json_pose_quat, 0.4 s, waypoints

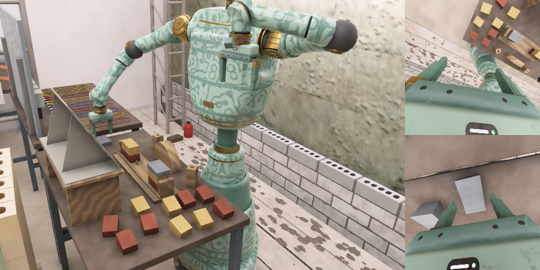R 301 -584 54, 0 1 -100, -98 21 0, 76. L 316 264 504, 1 0 -100, 0 -100 0, 110. Base. Camera 1200 895 800, -69 -60 -41, -67 75 2
{"right": {"position": [0.301, -0.584, 0.054], "rotation": [0.001, -0.627, 0.779, 0.003], "gripper": 0.076}, "left": {"position": [0.316, 0.264, 0.504], "rotation": [0.001, 1.000, 0.000, 0.003], "gripper": 0.110}, "base": [0.000, 0.000, 0.000]}

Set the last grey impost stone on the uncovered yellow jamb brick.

{"right": {"position": [0.302, -0.586, 0.017], "rotation": [0.001, -0.627, 0.779, -0.001]}, "left": {"position": [0.317, 0.264, 0.504]}}
